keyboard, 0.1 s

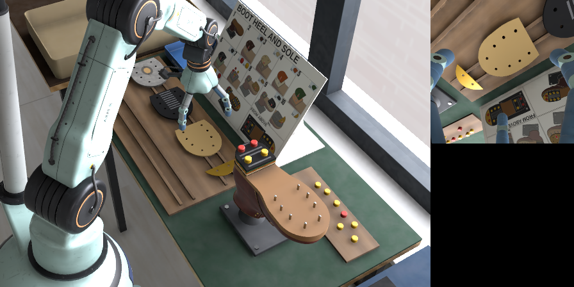R -35 1009 1105, 0 100 0, 58 0 81, 133, tips 0 -75 147, 65 37 147, -64 38 147. Base. Camera 1947, 0 72 70, 100 -1 0

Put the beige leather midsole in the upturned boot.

> a1 f11 w2 q2
